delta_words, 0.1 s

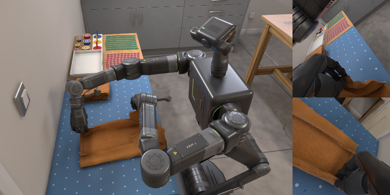R -285 865 735, -3 99 14, 22 14 -96, 0, tips 15 39 125, 21 53 126, 5 53 126, -13 47 121, -28 49 109. L -4 807 824, -5 99 15, 26 16 -95, 0, tips 18 -49 120, 25 -60 126, 4 -54 124, -13 -51 121, -28 -54 110. Base. Camera 1714, 1 66 75, 100 -2 0

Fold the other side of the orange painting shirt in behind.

R right 2 up 2 near 8 tipaway 2 tipleft 1t504538481i498478490m500490495r500500500l500500500 L right 6 up 5 near 26 tipaway 2 cw 3t502482490i496520492m500506497r500500500l500500500 B500500500
